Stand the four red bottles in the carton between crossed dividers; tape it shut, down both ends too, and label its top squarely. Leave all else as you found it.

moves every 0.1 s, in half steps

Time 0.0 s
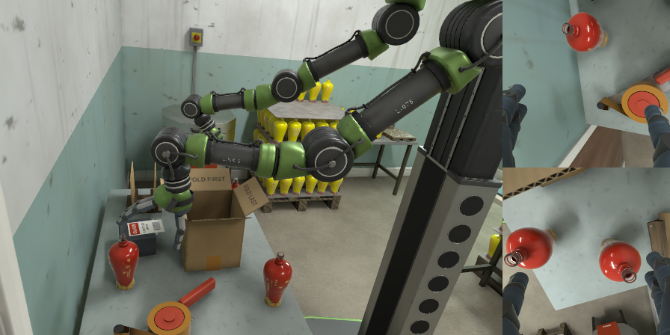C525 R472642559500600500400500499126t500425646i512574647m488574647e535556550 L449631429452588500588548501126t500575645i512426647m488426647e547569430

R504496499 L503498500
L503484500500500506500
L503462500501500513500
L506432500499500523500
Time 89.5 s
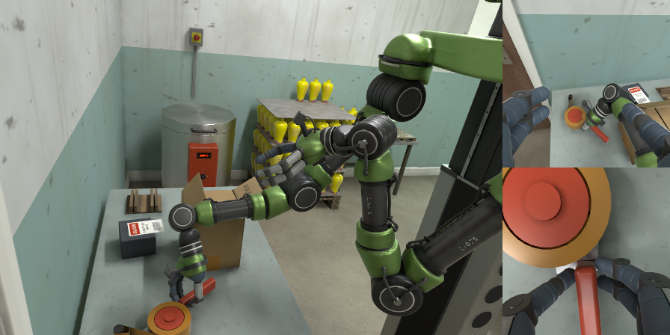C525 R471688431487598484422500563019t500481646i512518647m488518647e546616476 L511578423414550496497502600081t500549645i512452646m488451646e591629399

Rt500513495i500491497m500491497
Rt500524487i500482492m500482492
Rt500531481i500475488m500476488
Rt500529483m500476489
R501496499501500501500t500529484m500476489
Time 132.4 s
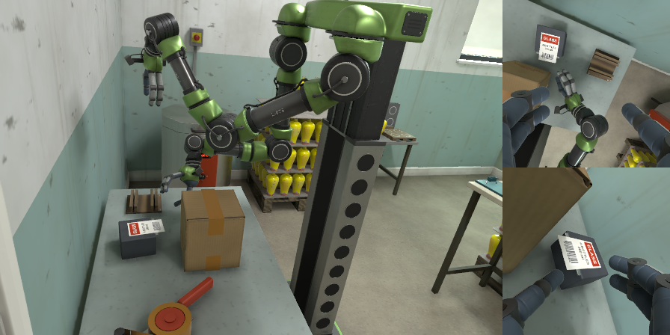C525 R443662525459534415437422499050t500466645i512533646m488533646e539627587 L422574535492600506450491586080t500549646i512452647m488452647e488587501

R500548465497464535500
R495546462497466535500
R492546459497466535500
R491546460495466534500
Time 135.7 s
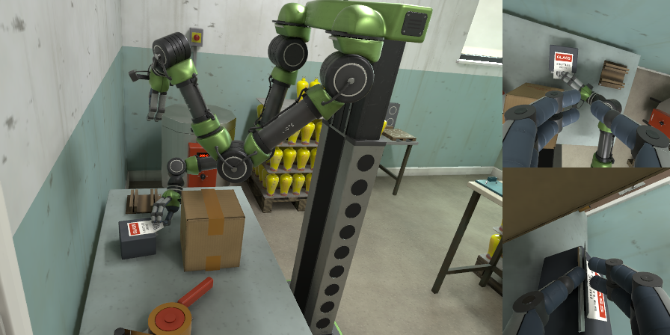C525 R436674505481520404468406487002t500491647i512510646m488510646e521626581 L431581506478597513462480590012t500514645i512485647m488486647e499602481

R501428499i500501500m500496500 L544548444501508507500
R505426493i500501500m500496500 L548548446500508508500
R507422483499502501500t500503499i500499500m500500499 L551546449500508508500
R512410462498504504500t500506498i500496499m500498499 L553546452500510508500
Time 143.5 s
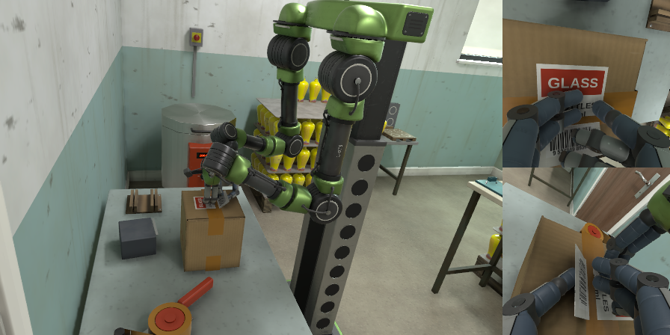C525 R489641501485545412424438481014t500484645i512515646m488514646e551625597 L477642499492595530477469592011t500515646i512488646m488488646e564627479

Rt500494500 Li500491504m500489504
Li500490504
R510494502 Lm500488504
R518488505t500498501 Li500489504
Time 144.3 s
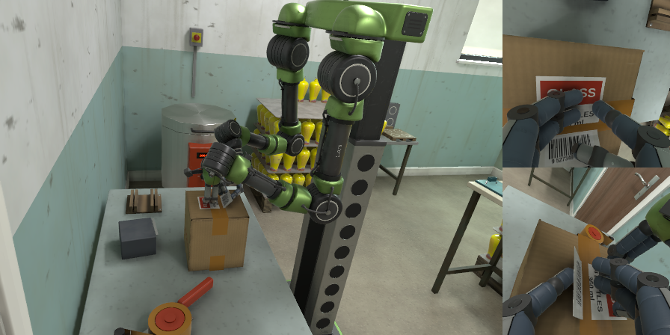C525 R493638502485545412424438481018t500480646i512515646m488515646e552625600 L477642499492595530477469592011t500515646i512487646m488487646e565627479

R559466514t500502499 L501504501i500487504
R577472520 L507488502m500485505
R596474523t500501500 L525478507
R615474529 L552480513
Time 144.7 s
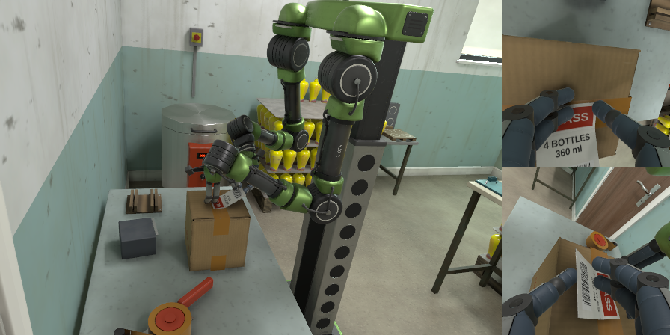C525 R505634504485545412424438481015t500483645i512515646m488515646e557622607 L479640500492595530477469592022t500515646i512477650m488477649e565627479

R609476528 L567492518i500503499m500495502
R595480525 L564504517i500508497m500506498
R566486516 L545516511i500509497m500511497
R535492509t500501500 L524526505m500510497
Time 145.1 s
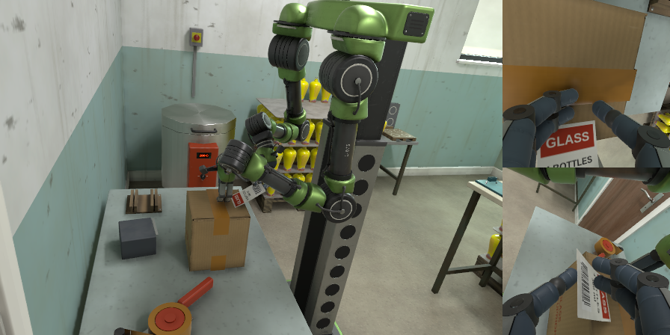C525 R520631508485545412424438481015t500483646i512515646m488515646e560616623 L488641503492595530477469592016t500515646i512483647m488482648e575626481

L508528500m500506498
hold
L501506499
L500492503
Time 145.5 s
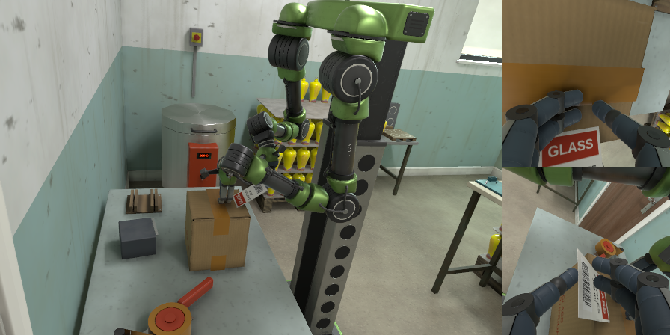C525 R521630508485545412424438481014t500484645i512515646m488515646e560615624 L489643502492595530477469592010t500515646i512488645m488488645e577626481

L500484503m500497502
Li500497502m500497502
Li500499501m500499501
L501496499
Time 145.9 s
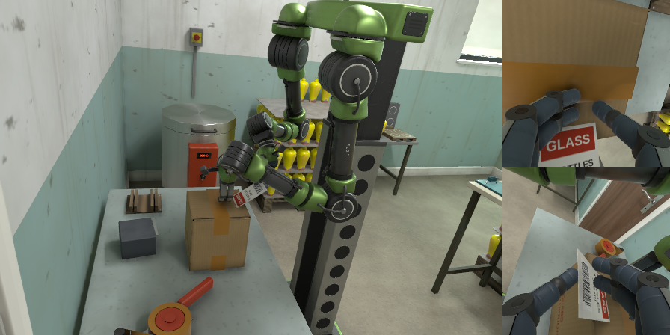C525 R520630509486545412424438481014t500484645i512515646m488515646e560615624 L489641503492595530477469592013t500515646i512485647m488485647e576626481

Li500501499m500500499
hold
Rt500499500
hold
L500500500
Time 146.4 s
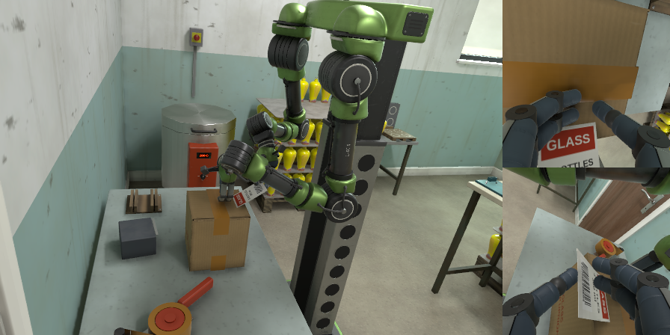C525 R520630508486545412424438481015t500483646i512515646m488515646e560615624 L489641503492595530477469592013t500515646i512486646m488485646e576626481

hold
hold
R500512500 L488482495
R497524500 L472468493
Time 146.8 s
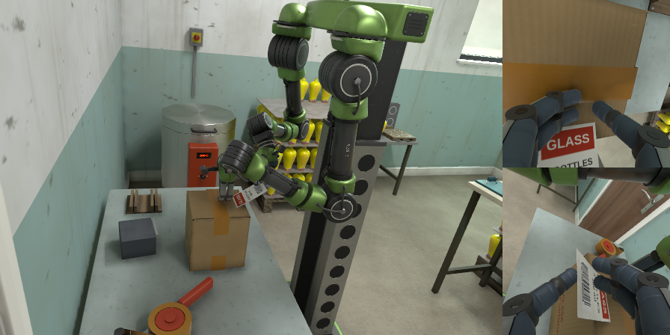C525 R520631508486545412424438481015t500483646i512515646m488515646e560615624 L488640502492595530477469592013t500515646i512486646m488485646e576626481

R496534498t500501500 L448464485
R493536498 L430472479
R490534498 L430484479
R487532498 L440490481
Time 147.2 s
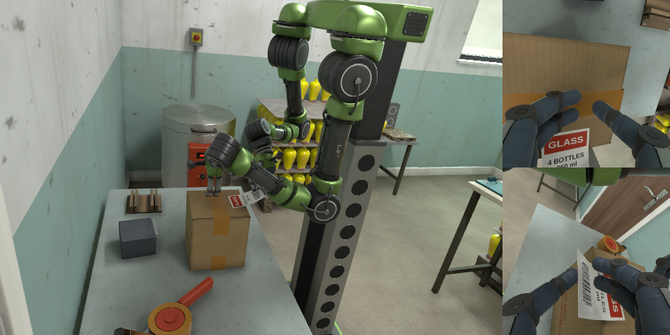C525 R519637508486545412424438481014t500484645i512515646m488515646e561615624 L478635499492595530477469592013t500515646i512486646m488485646e563627479

R482528495 L465494488
R476522495
R472516493
R469512493
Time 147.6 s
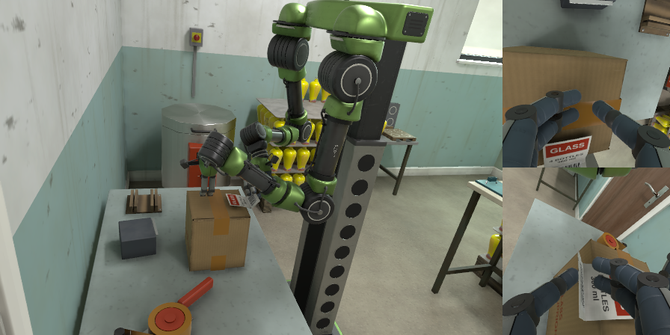C525 R515641507486545412424438481014t500484645i512515646m488515646e562616621 L474635498492595530477469592013t500515646i512486646m488485646e558627478

R478508493t500499500 L500500500
hold
hold
hold
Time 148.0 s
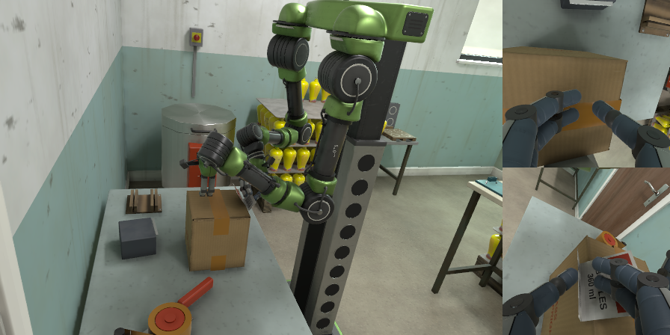C525 R513641506486545412424438481015t500483645i512515646m488515646e562618618 L474635498492595530477469592013t500515646i512486646m488485646e558627478

hold
hold
hold
R503486500498500504500
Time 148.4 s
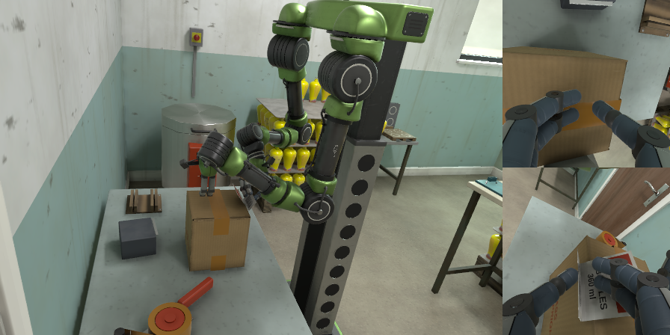C525 R513641507486545412424438481015t500483645i512515646m488515646e562618618 L474635498492595530477469592013t500515646i512486646m488485646e558627478

R503474500500500508500
R503466500496500514500
R503464500496500517500
R504472502493500525500
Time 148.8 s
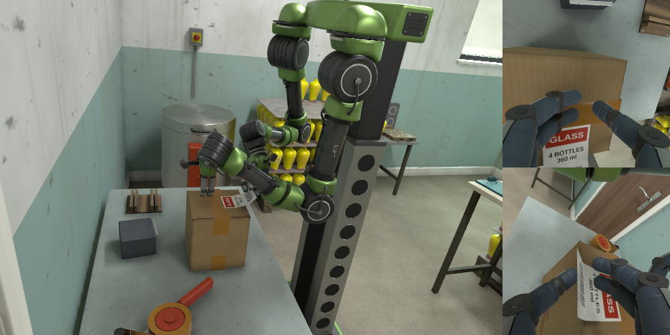C525 R513636506482543411428433482015t500483645i512515646m488515646e562617619 L474635498492595530477469592013t500515646i512486646m488485646e558627478

R507478502491500535500t500501500
R507484502489500542500
R507486502489500548500
R507488502488500549500
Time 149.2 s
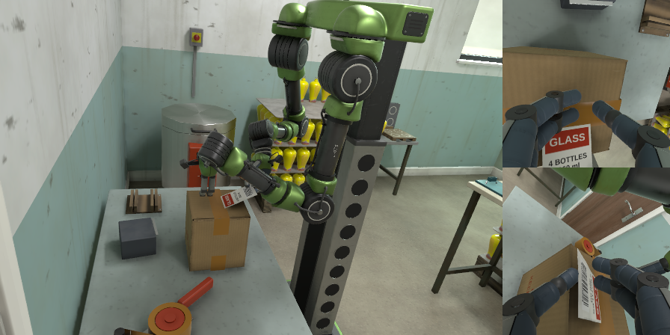C525 R513634507474533409446417486014t500484645i512515646m488515646e560614628 L474635498492595530477469592013t500515646i512486646m488485646e558627478

R507488502488500549500
R507488502488500549500
R504488502489500545500
R506490500491500538500t500499500
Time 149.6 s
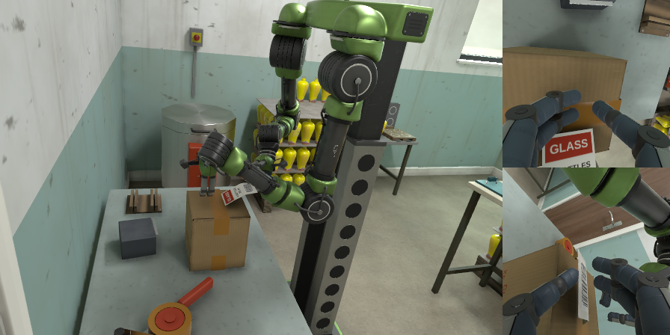C525 R514631507467518407470405492014t500484645i512515646m488515646e552609639 L474635498492595530477469592013t500515646i512486646m488485646e558627478

R504492502493500528500
R504496499495500518500
R503498500
hold
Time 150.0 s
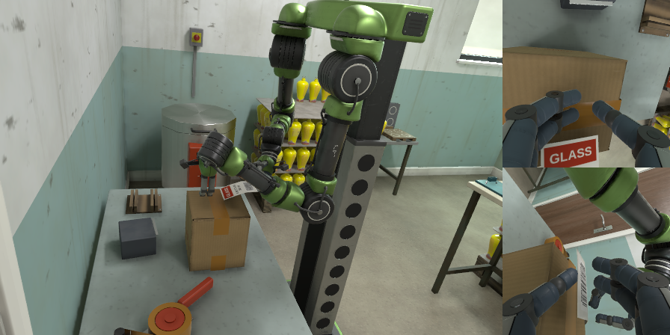C525 R514631507466512407480402495015t500483645i512515646m488515646e547608642 L474635498492595530477469592013t500515646i512486646m488485646e558627478

hold
hold
hold
hold
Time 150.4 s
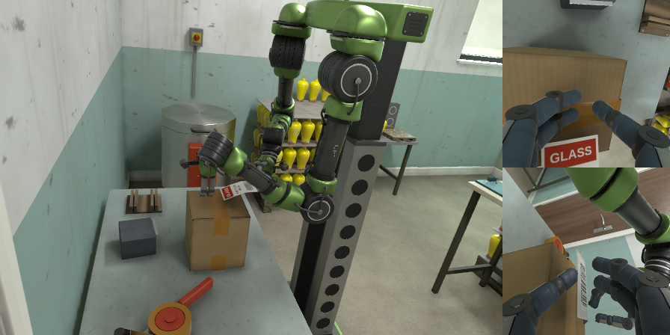C525 R514631507466512407480402495015t500483645i512515646m488515646e547608642 L474635498492595530477469592013t500515646i512486646m488485646e558627478

R483500493502500496500t500501500
R462502488503500492500
R446504482503500489500
R442504480504500486500
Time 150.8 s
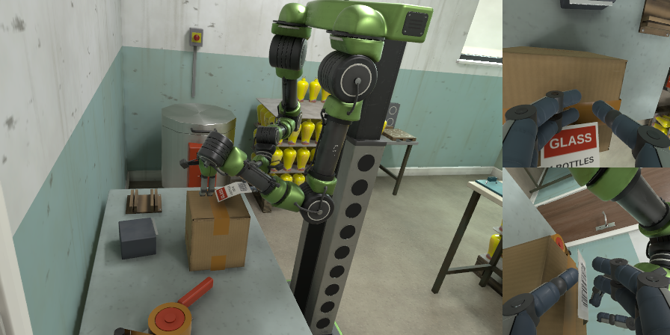C525 R508631505466515407475403493014t500484645i512515646m488515646e554610637 L474635498492595530477469592013t500515646i512486646m488485646e558627478

R440506481502500485500
R443506484504500483500
R448510487504500483500
R458514489505500482500
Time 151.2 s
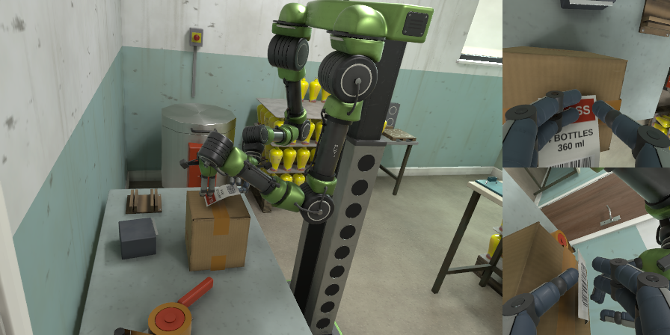C525 R499633502468520407466406492014t500484645i512515646m488515646e561616623 L474635498492595530477469592013t500515646i512486646m488485646e558627478

R472520493507500475500t500499500
R485522495507500469500
R494522497509500462500
R499524499511500458500
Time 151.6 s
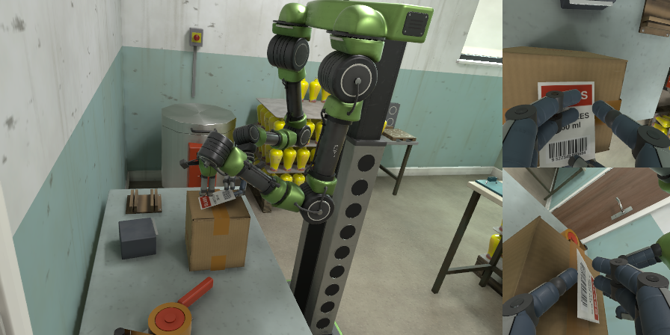C525 R496637502472529409451414488015t500483645i512515646m488515646e561619614 L474635498492595530477469592013t500515646i512486646m488485646e558627478

R500520500512500457500
R500520500511500458500
R500514500509500465500
R499510499506500473500
